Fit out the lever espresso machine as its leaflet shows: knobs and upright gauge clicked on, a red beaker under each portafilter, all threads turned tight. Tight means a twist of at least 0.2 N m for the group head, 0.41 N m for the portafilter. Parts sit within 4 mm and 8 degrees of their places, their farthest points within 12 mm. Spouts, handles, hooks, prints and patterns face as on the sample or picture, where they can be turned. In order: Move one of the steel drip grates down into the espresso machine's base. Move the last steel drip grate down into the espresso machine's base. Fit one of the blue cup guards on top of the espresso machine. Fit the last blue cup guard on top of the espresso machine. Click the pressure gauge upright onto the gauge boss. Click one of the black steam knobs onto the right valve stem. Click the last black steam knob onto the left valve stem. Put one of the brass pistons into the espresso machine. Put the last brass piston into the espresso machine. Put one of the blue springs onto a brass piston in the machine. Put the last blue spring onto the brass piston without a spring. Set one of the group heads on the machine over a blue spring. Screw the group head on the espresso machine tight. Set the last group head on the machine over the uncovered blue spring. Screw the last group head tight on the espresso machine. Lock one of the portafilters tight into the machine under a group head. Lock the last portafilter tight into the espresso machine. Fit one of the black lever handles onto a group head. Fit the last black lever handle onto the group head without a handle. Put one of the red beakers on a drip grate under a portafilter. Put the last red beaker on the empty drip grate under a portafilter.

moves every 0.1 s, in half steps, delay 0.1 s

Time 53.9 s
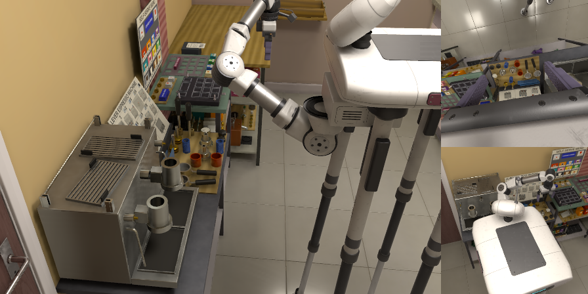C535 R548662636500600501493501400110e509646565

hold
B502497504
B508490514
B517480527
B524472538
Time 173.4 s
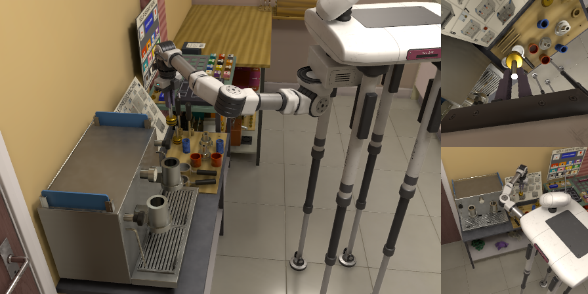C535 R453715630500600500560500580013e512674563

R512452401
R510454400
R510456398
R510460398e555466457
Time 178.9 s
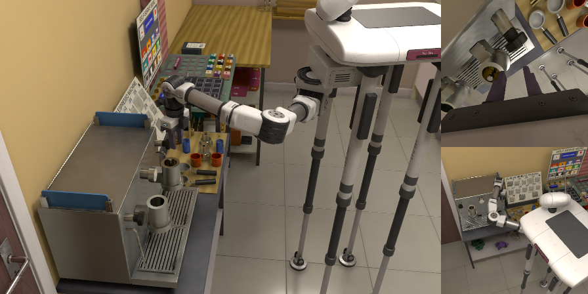C535 R464724576499600500550501587034e542677530

R503526604500484500500
R495530604500484500500e443512538
R489532604500486500500
R483534603502488500500
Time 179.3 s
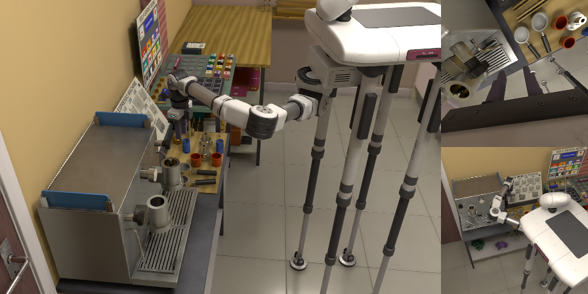C535 R466729598499600499539501592034e533678537

R478534601502488500500
R476536601500490500500
R476538601500490500500
R478538599500490500500
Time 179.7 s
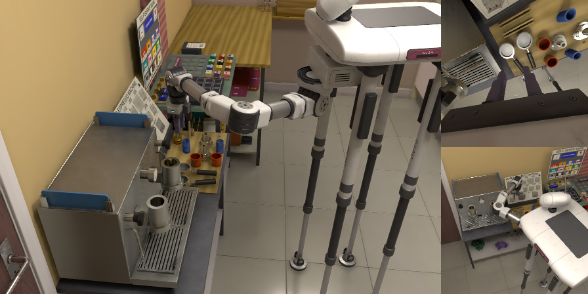C535 R462736620500600499531501595034e519680550

R478538599500492502500
R480538599500492502500
R482540601502492500500
R482538601502492500500
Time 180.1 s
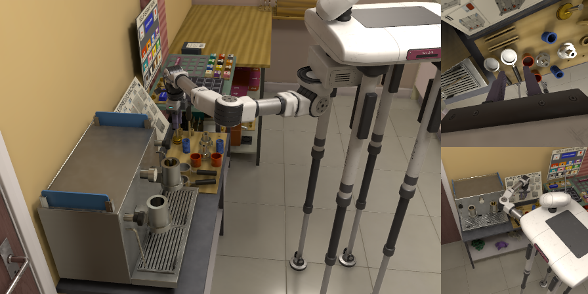C535 R458745641500600499524501597034e508684566

R484540599500492500500
R484540599500492502500
R484542599500492502500
R486544599500492502500
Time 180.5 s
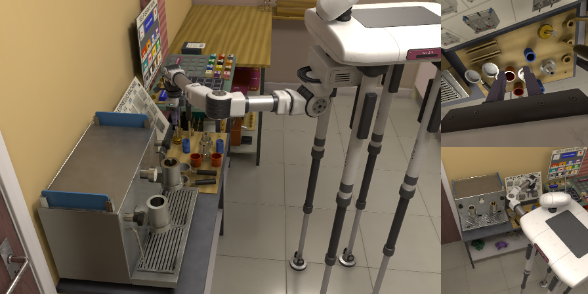C535 R454753663500600499518501598034e501688585

R488544595500492500500
R489544585502494500500
R489540571502496502500
R493536548500496502500
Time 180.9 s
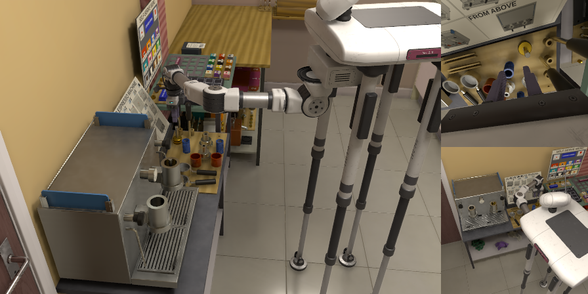C535 R452762683500600499513501599034e498694606

R496530524
R499518508
hold
hold
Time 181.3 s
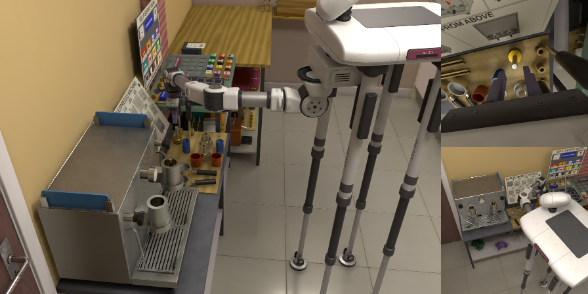C535 R451769689500600499511501599034e499698614

hold
hold
R498500498
hold
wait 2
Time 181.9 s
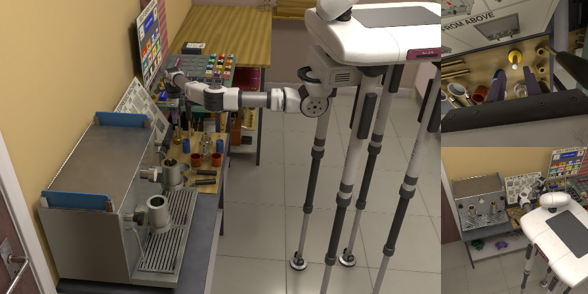C535 R451769689499600499511501599034e499698613

R502514500
R502530502502500498500
R502540502
R502540502
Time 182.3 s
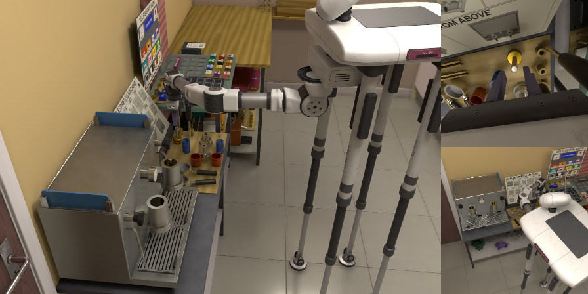C535 R451773689500600500511500599034e499700613

R502534500
R500528500
R500516500
hold
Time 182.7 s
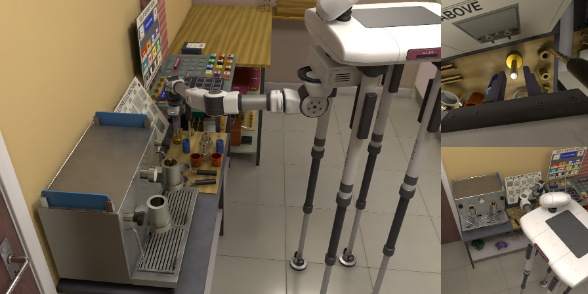C535 R451780690500600500511500599034e499704614

hold
R500500500500500500466
hold
hold
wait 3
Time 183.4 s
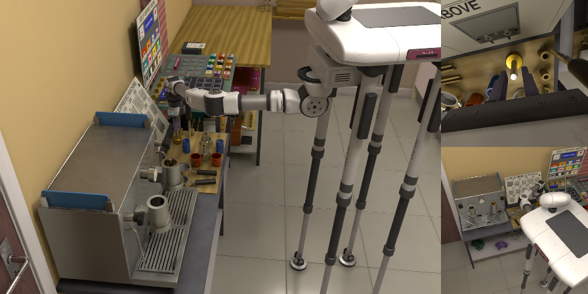C535 R451780690500600500511500599020e499704614

hold
hold
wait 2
R500480498
R498458494
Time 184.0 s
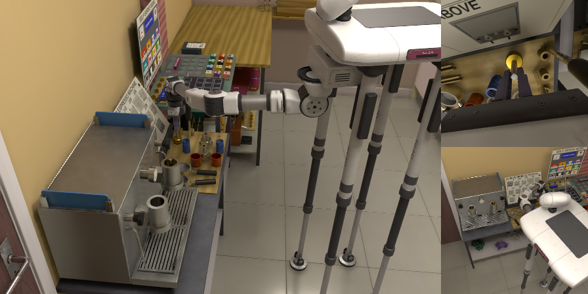C535 R451780689500600500511500599013e499704614

R500440476
R501434452
R502430432
R503430420e506468412
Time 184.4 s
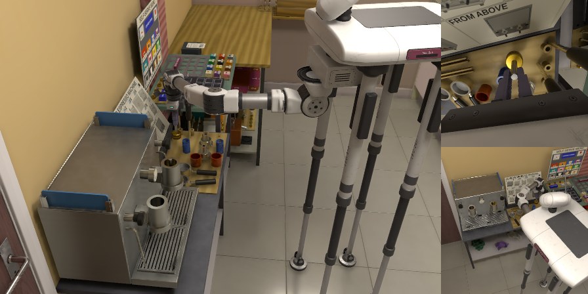C535 R451767683500600500511500599013e498698608

R506436412
R506438408
R508442408
R510440406
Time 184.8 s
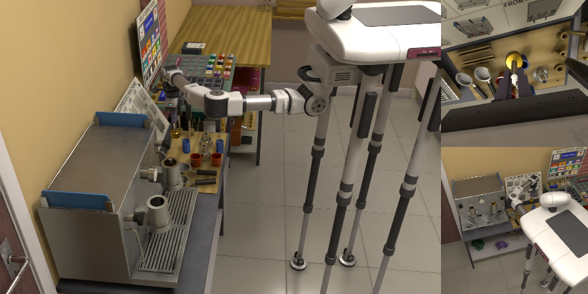C535 R452754664500600500511500599013e500691589

R514440409
R514440409
R516440409
R518440409
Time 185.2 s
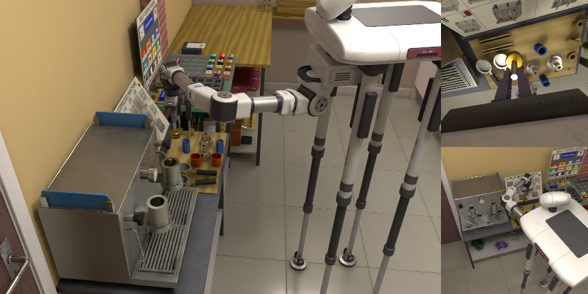C535 R455741644500600500511500599013e506684572

R522440411
R526438413
R528438414
R528440412
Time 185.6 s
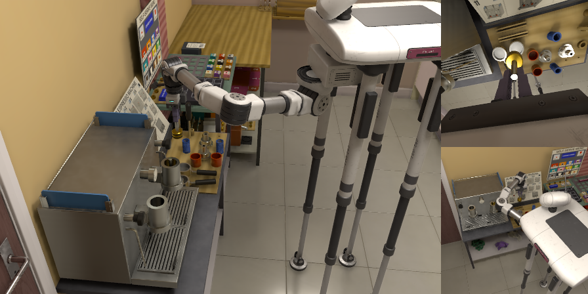C535 R459728625500600500511500599013e515677556

R526442409
R524444409
R522448407
R520452403e557494456
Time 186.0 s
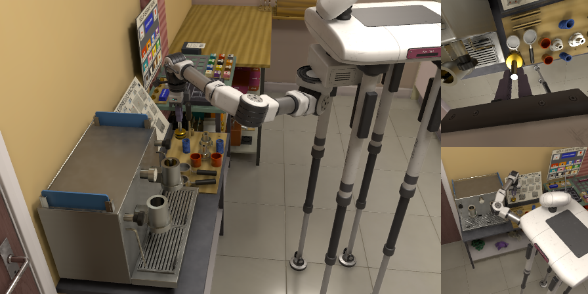C535 R464716606500600500511500599013e527671544

R514458401502500500500e555498459
R510462398e552496463
R505468396
R501476394
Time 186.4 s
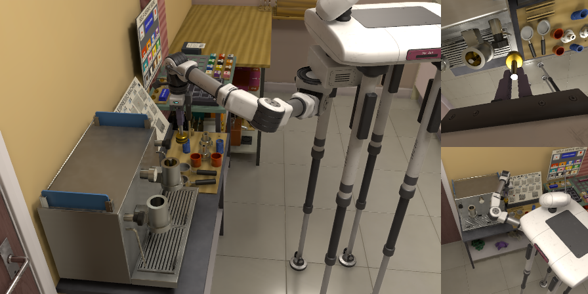C535 R467708584500600501511499599013e539670535

R495480393
R489484393e531486488
R485488393e524476496
R485492393e516486497
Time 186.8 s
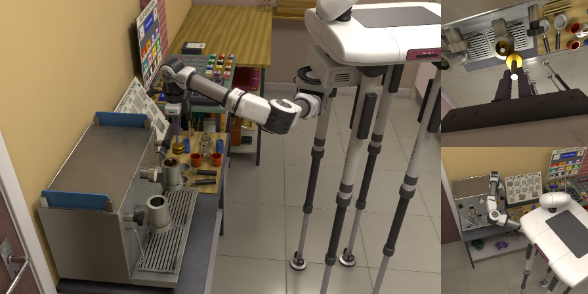C535 R465704561500600501511499599013e547669530

R483496393
R479498392
R477500394
R477504396
